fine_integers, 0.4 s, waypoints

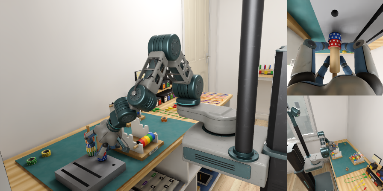R 458 342 887, 69 0 -72, 51 71 49, 43, tips 0 -38 157, 35 0 157, 0 24 153, -24 0 153. Base. Camera -181 799 1294, 61 -75 -26, -78 -62 -7
45787,34156,88683,9205,22305,3674,4280,0,-3753,15664,3473,0,15654,0,2427,15322,-2430,0,15318,0,0,0

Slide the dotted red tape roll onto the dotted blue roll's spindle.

45794,34185,88765,9204,22303,3671,4964,0,-4184,15675,3915,0,15669,0,2879,15321,-2882,0,15318,-6,1,-3
